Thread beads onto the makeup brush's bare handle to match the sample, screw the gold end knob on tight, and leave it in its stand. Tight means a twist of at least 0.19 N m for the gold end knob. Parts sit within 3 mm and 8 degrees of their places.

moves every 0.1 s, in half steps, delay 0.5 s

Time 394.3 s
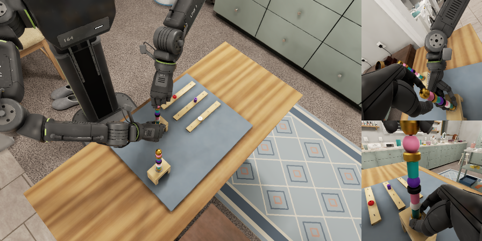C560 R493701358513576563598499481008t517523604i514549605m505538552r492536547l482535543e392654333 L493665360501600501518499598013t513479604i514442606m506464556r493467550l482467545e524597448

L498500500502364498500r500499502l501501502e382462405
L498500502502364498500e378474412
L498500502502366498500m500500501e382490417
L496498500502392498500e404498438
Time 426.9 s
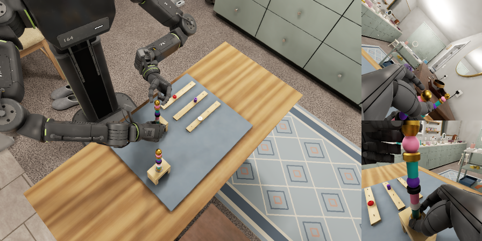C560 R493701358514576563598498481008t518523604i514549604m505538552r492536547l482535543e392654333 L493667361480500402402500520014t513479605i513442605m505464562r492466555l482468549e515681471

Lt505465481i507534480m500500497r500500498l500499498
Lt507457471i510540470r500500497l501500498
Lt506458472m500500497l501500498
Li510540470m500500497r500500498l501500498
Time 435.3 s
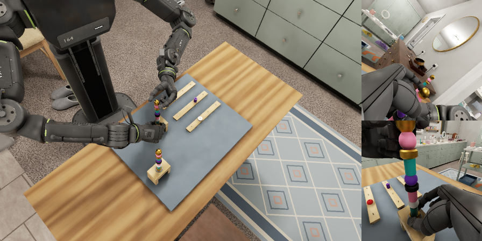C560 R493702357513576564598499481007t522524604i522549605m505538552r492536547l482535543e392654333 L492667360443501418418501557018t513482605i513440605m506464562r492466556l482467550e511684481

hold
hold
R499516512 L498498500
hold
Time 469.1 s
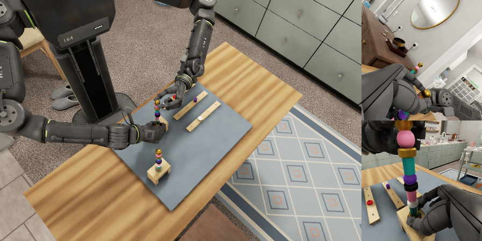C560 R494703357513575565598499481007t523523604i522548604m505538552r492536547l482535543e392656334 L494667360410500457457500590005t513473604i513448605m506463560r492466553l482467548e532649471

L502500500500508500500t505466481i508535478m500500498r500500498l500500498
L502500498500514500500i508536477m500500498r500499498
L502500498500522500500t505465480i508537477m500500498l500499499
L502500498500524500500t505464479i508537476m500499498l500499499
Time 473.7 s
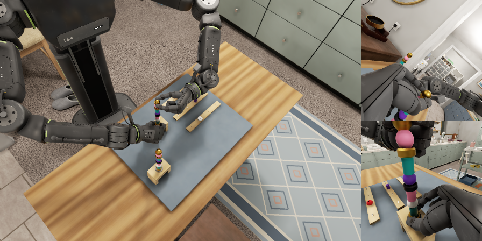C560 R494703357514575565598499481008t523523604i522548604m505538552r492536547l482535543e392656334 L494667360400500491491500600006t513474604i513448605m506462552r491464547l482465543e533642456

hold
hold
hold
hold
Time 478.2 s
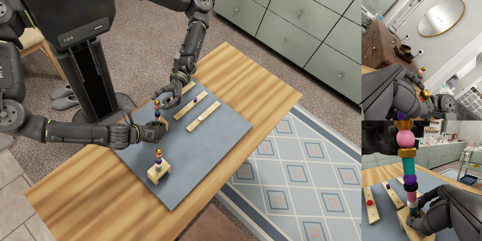C560 R494703357513575565598499481008t523523604i522547604m505538552r492536547l482535543e392656334 L493666360418500442442501582018t513481604i513440605m505463562r491466555l482467549e528661477

hold
Lt500499500
Lt500495500i500504500
hold
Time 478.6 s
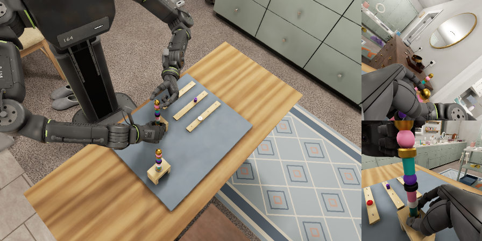C560 R494703357514575565598499481008t523523604i522548604m505538552r492536547l482535543e392656334 L493667361433501425425500567018t513481604i513440605m505463562r491466555l482467549e512684482

Lt500496500i500504500
Lt500496500i500505500
hold
Lt499496500i500505500
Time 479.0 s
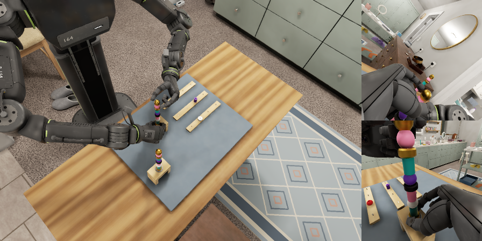C560 R494703357513575565598499481008t523523604i522548604m505538552r492536547l482535543e392656334 L494667361434500425425500566017t513481604i513440605m505463562r491466555l482467549e511684481

Lt500498499i500503499
Lt502480492i504520492m500500499r500500499l501500499
Lt505464481i507534480m500500497r500500497l501500498
Lt506458473i508540471
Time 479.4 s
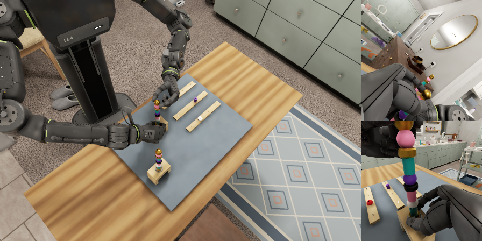C560 R494703357513575565598499481008t523523604i522548604m505538552r492536547l482535543e392656334 L494667361434500425425500566009t513476604i513445605m505463562r491466555l482467549e511684481

Lm500500497l501500498
Lm500500497r500500498l500500498
L502500502r500500498
Li509541471m500500497r500500498l500500498
hold
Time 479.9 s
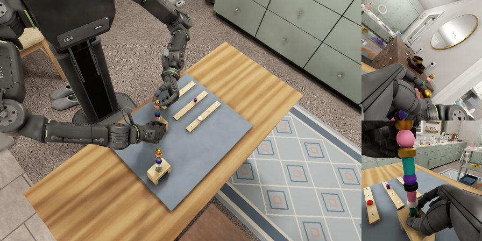C560 R494703357513575565598499481008t523523604i522548604m505538552r492536547l482535543e392656334 L494667360434500425425500566005t514473604i516448605m505463561r491466554l482467549e511684481

Lt507462475m500500498r500500498l500499498
L502500500m500500498r500499498
L502500500500508500500
L502500498500514500500
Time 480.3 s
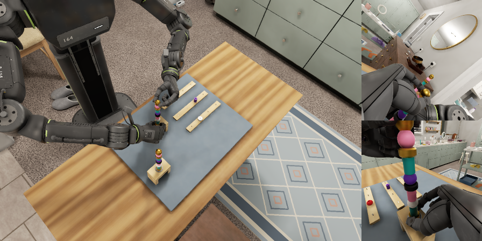C560 R494703357513575565598499481007t524523604i522548604m505538552r492536547l482535543e392656334 L493667361434500425425500566003t513471603i513446605m505463557r491466551l482467546e511684481

L504500498500520500500m500499499r500499499l500499499
L504500498500522500500
L504500498500524500500
L504500500500524500500
L506500500500524500500
L506500500502524500500
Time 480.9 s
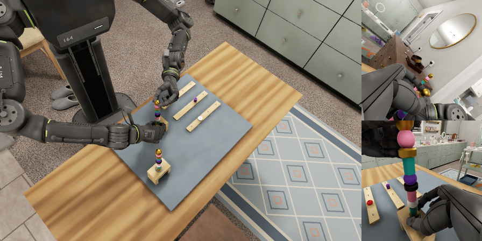C560 R494703357513575565598499481008t523523604i522548604m505538552r492536547l482535543e392656334 L493667360432500427427500568004t513471603i513446605m505463554r492465548l482466544e513682481

L506500498502524500500
L506500498502526500500
L504500498500526498500
L504500498500526498500t507460473i509540473r500499499
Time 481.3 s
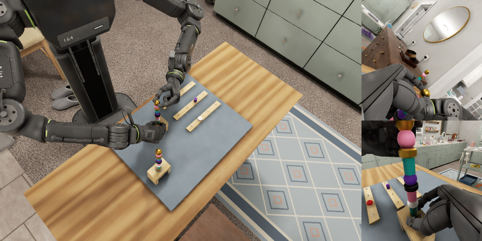C560 R494703357513575565598499481008t523523604i522547604m505538552r492536547l482535543e392656334 L493667360423499437437500577004t513471603i513447604m505462553r492465548l481465543e524669479

L502500498502528498500
L502500498502528500500
L504500498500526500500
L502500498500524500500
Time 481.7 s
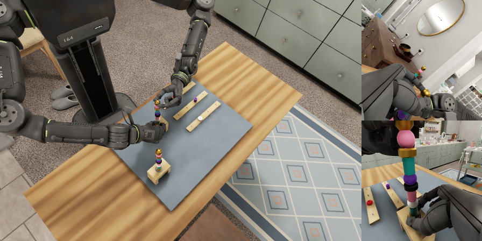C560 R494703357514575565598499481008t524523604i522548604m505538552r492536547l482535543e392656334 L494667360415499448448500585005t513472604i513448604m505462553r492465548l481465543e531653474

L504500498500524500500
L502500498500524500500
L504500498500522500500
L502500498500520500500
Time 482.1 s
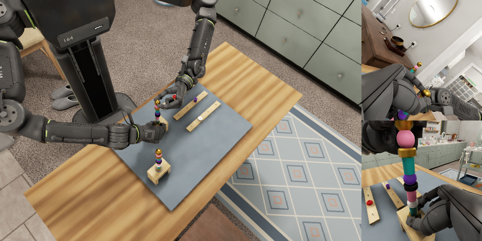C560 R494703357514575565598499481008t524523604i522547604m505538552r492536547l482535543e392656334 L494667360408500461461500592005t513472604i513448604m505462553r492464547l481465543e533645468

hold
hold
hold
hold
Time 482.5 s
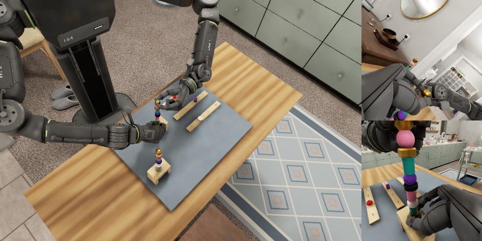C560 R494703357514575565598499481008t524523604i522547604m505538552r492536547l482535543e392656334 L494667360403500474474500597005t513472604i513448604m505462553r492464547l481465543e534641462

L502500500500508500500
L502500500500512500500
hold
hold
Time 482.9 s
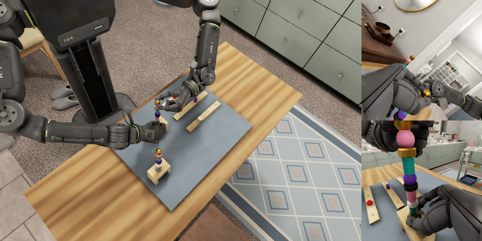C560 R494703357514575565598499481008t524522604i522547604m505538552r492536547l482535543e392656334 L494667360402500482482500598005t513472604i513448604m505462553r492464547l481465543e533640459

L502500500500504500500
hold
hold
L502500502
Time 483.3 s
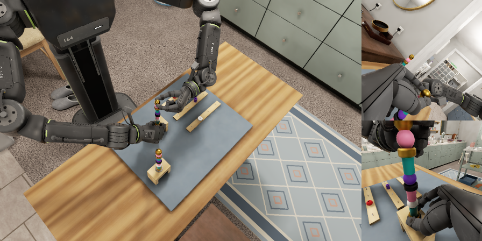C560 R494703357514575565598499481008t524522604i522547604m505538552r492536547l482535543e392656334 L494667360401500486486500599005t513472604i513448604m505462553r492464547l481465543e533640458

hold
Lt508459473i509539474
hold
hold
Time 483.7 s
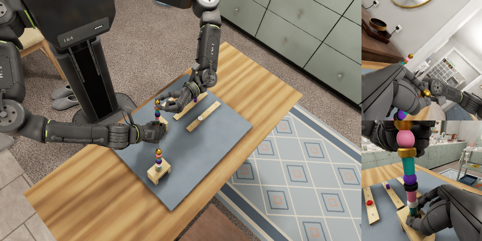C560 R494703357514575565598499481008t524522604i522547604m505538552r492536547l482535543e392656334 L494667360401500487487500599005t513472604i513448604m505462553r492464547l481465543e533640456

L502500500500506500500
L502500500500512500500
hold
hold
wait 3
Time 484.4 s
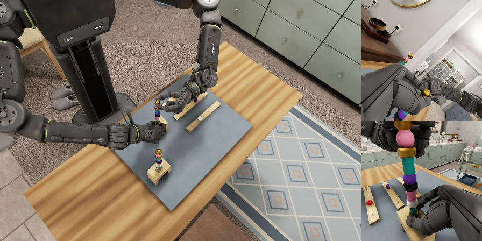C560 R494703357514575565598499480008t524522604i522547604m505538552r492536547l482535543e392656334 L494667360401500489489500599005t513472604i513448604m505462553r492464547l481465543e533640456

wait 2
L502500500500508500500
L502500500500512500500
hold
L500500500
hold
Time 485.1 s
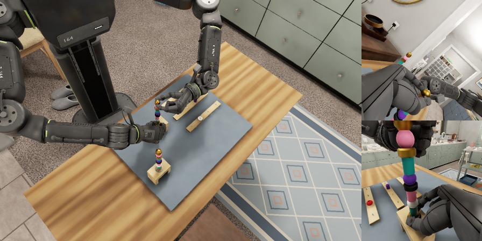C560 R494703357514575565598499481008t524522604i522547604m505538552r492536547l482535543e392656334 L494667360400500493493500600005t513472604i513448604m505462553r492464547l481465543e533639454

L502500500500502500500
hold
hold
L502500502
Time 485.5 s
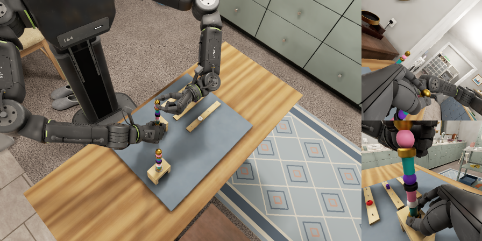C560 R494703357514575565598499481008t524522604i522547604m505538552r492536547l482535543e392656334 L494667360400500497497500600005t513472604i513448604m505462553r492464547l481465543e532639452

hold
hold
L502500500500506500500
L502500500500512500500
hold
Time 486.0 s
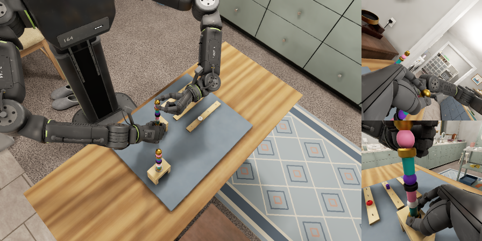C560 R494703357514575565598499481008t524522604i522547604m505538552r492536547l482535543e392656334 L494667360400500498498500600005t513472604i513448604m505462553r492464547l481465543e532639451

L500500500
hold
hold
hold
hold
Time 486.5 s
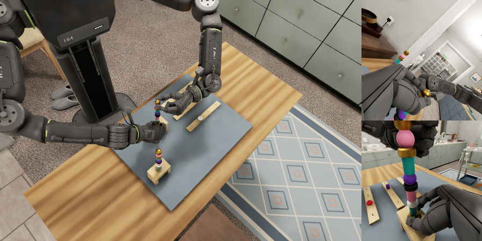C560 R494703357514575565598499481008t524522604i522547604m505538552r492536547l482535543e392656334 L494667360400500501501500600005t513472604i513448604m505462553r492464547l481465543e532639450

Lt508459472i509539475
hold
hold
L502500500502508500500
L502500500502512500500
L502500498500512500500
L502500500500508500500
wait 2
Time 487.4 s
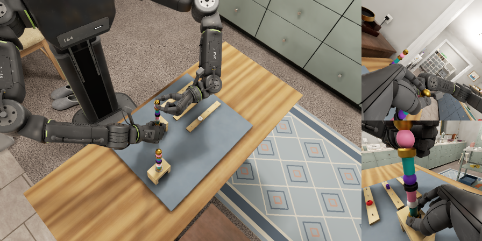C560 R494703357514575565598499481008t524522604i522547604m505538552r492536547l482535543e392656334 L494667360400500503503500600005t513472604i513448604m505462553r492464547l481465543e532639449

hold
hold
hold
L500500500500506500500
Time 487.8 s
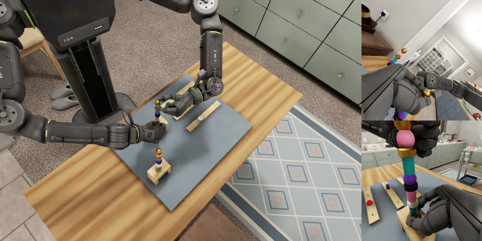C560 R494703357514575565598499480008t524522604i522547604m505538552r492536547l482535543e392656334 L494667360400500508508500600005t513472604i513448604m505462553r492464547l481465543e531639447

L500500500500512500500
hold
L502500500500508500500
hold
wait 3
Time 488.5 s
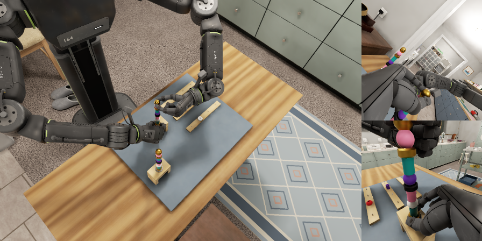C560 R494703357514575565598499480008t524522604i522547604m505538552r492536547l482535543e392656334 L494667360401500511511500599005t513472604i513448604m505462553r492464547l481465543e531639445

hold
L500500500500508500500
L500500500500512500500
L500500500500512500500
L502500500
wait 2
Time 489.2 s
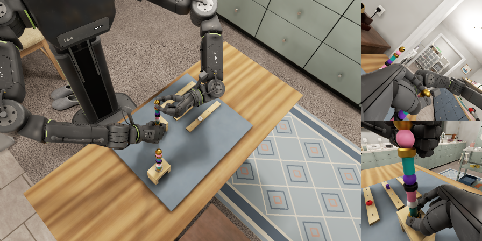C560 R494703357514575565598499480008t524522604i522547604m505538552r492536547l482535543e392656334 L494667360401500513513500599005t513472604i513448604m505462553r492464547l481465543e530639444

hold
hold
hold
L500500500502508500500
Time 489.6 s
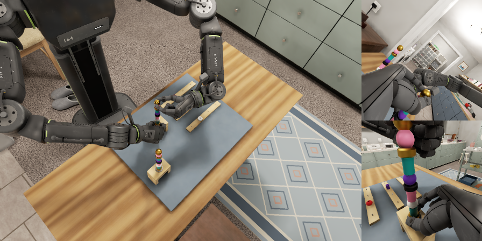C560 R494703357514575565598499480008t524522604i522547604m505538552r492536547l482535543e392656334 L494667360402500518518500598005t513472604i513448604m505462553r492464547l481465543e529639441

L500500500502512500500
L500500500500512500500
hold
hold
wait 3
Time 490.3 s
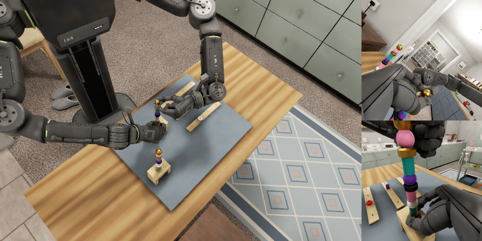C560 R494703357514575564598499480008t524522604i522547604m505538552r492536547l482535543e392656334 L494667360402500521521500598004t513472604i513447604m505462553r492464547l481465543e529640440

hold
L502500500502506500500
L500500500502512500500
hold
L500500500500508500500
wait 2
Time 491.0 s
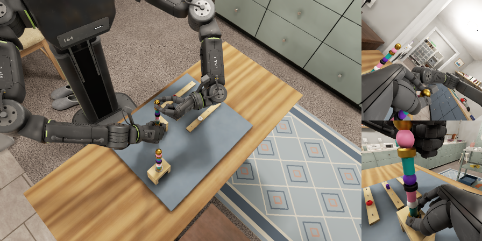C560 R494703357514575565598499481008t524522604i522547604m505538552r492536547l482535543e392656334 L494667360403500524524500597004t513472604i513447604m505462553r492464547l481465543e528640438

hold
hold
hold
Lt504476489i504522491
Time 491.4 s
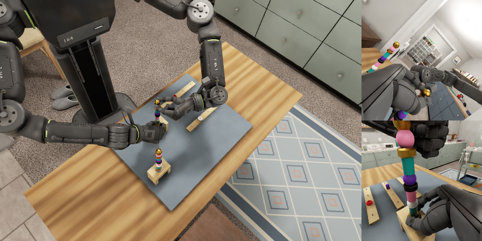C560 R494703357514575565598499480008t524522604i522547604m505538552r492536547l482535543e392656334 L494667360404500528528500596004t513472604i513447604m505462553r492464547l481465543e527640436

Lt500499500i500501500
Lt500501500i500499500
Lt500501499i500498500
L500500500500502500500t500501499i500498500
Lt500502500i500498500
Lt500508500i500494500m500501503r500501503l501502502
Lt500507501i500494501m500501506l500501502
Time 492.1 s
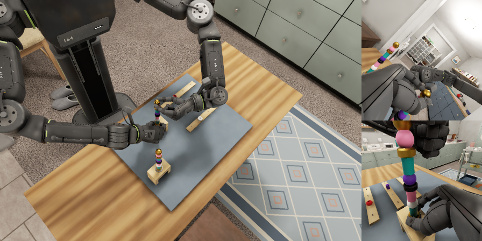C560 R494703357514575565598499480008t524522604i522547604m505538552r492536547l482535543e392656334 L494667360404500529529500596007t513474604i513446604m505462553r492464547l481465543e527640435

Li500496501m500501506r500502506l500502505
Li500500501m500500505r500500503l500500503
Li500502500m500500504r500500503l500500502
Lr500500502l500500501
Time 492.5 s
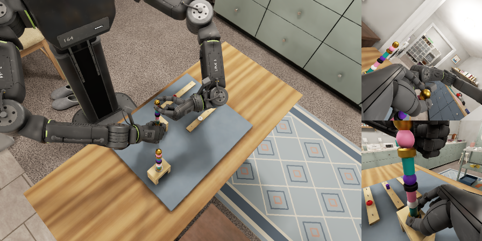C560 R494703357514575565598499481008t524522604i522547604m505538552r492536547l482535543e392656334 L494667360405500530530500595010t513475604i513444604m505462553r492464547l481465543e526640435

Lt500499500l500500501
Lr500501502l501501502
hold
hold
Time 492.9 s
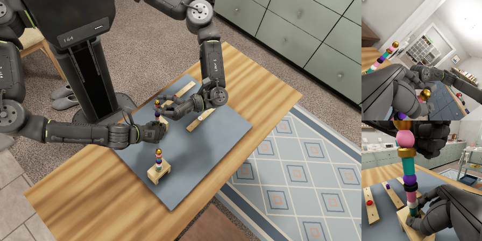C560 R494703357514575565598499481008t524522604i522547604m505538552r492536547l482535543e392656334 L494667359405500530530500595019t513482604i513439606m505464560r492465552l482467547e526640435

Ll500500501
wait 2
R498512504 L508500503500492500500t500506500i500495500
R498506502t496518495i495485494 L516500505500484500500
R500502502t498506499i498496499 L526500506500474500500e519490539
R500500502t500499500i501500500 L534500506500466500500
R500498500t501499500i502501500 L537498508500462500500
Rt500499500i501502500 L541496513500460500500
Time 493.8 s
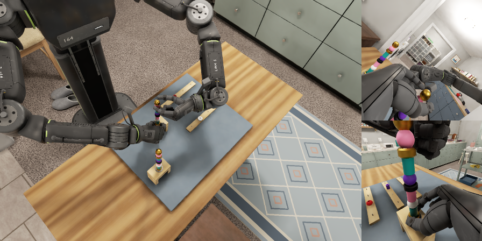C560 R494703357514575565598499481008t524522604i522547604m505538552r492536547l482535543e392656334 L494667359405500530530500595017t513481604i513440605m505464562r492466555l482467550e526640435

R498494502t500499500i501502500 L550492525500458500500
Rt496495500i499509501m500499503r500500501l500500501 L562488536500454500500
R498492502t492495500i497511501m500499506r500499503l501498502 L571484545500452500500
R498492500t491498500i493508501m500499507l500498504 L571484547500454500500
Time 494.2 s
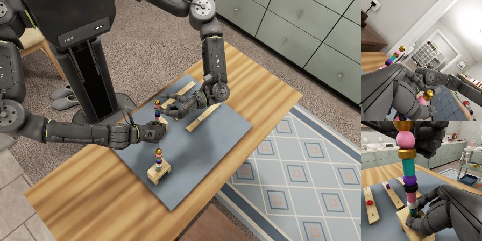C560 R494702357513575564598499481009t524521604i521548604m505538552r492536547l482535543e392655333 L497667360402500520520500598025t513487604i513435605m505464562r492466555l482467550e529639441

R493488484t493497500i494508500m500500505r500499505l500499503 L559484542500460500500
R486482469t496498500i495506500m500500504 L544488531500470500500
R467474452i497505500r500499504l500500501 L525492518500482500500
R446464447t498499500i497502500m500500502r500500502l500500501
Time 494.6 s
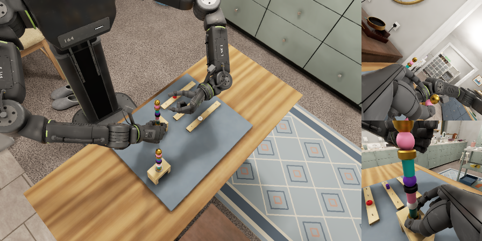C560 R494702357513576564598499481014t524518605i523552605m505538553r492536547l482535543e392655333 L506666362400500493493500600026t513487604i513435605m505464562r492466555l482467550e533638454

R420454443r500500502l500500501
R404448444l500500501e415470482
R409452454l500500502
R426462465
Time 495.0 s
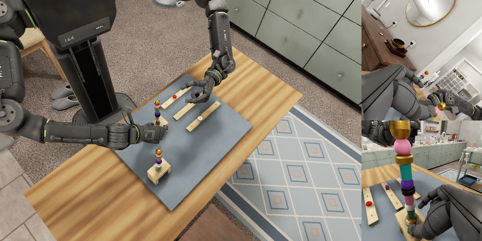C560 R493700355513576564598499481023t514514605i515563605m505537560r492534552l482533547e391654333 L517663368405500469469500595026t513487604i513435605m505464562r492466555l482467550e534636470

R455478481
hold
R494498498
L498500502
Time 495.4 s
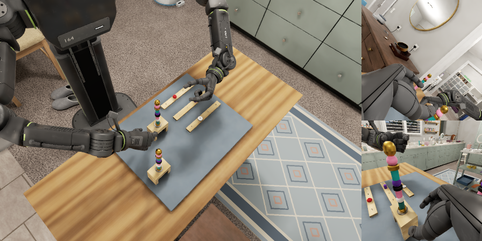C560 R483694346513576564598499481025t513513605i513565605m505537562r492534555l482533548e380651330 L519663369406500466466500594026t513487604i513435605m505463562r492466555l482467550e534636472

hold
hold
hold
hold
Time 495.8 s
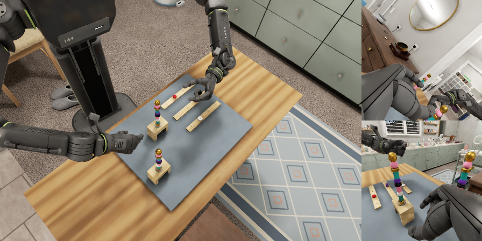C560 R473689341513576564598499481025t513513605i513565605m505537562r492534555l482533550e371648329 L519663369406500466466500594026t513487604i513435605m505464562r492466555l482467550e534636472

L496498502
L494498502
hold
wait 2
L498498500
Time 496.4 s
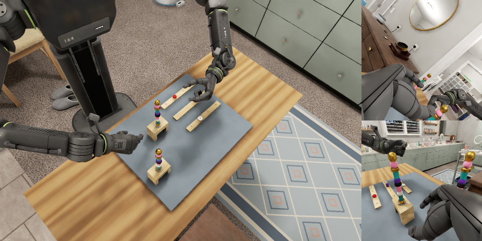C560 R473689341513576564598499481025t513513605i513565605m505537562r492534555l482533550e371648329 L519663369406500466466500594026t513487604i513435605m505464562r492466555l482467550e534636472

hold
hold
hold
hold
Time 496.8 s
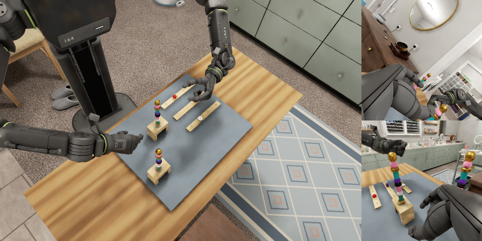C560 R473689341513576564598499481025t513513605i513565605m505537562r492534555l482533550e371648329 L518663369406500466466500594026t513487604i513435605m505464562r492466555l482467550e534636472

hold
hold
hold
hold
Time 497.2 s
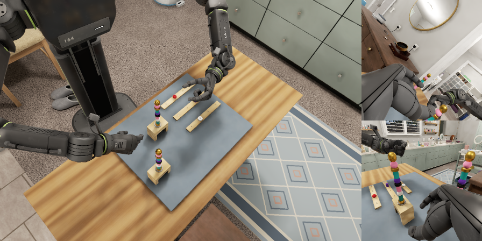C560 R473689341513576564598499481025t513513605i513565605m505537562r492534555l482533550e371648329 L519663369406500466466500594026t513487604i513435605m505464562r492466555l482467550e534636472

hold
hold
hold
hold
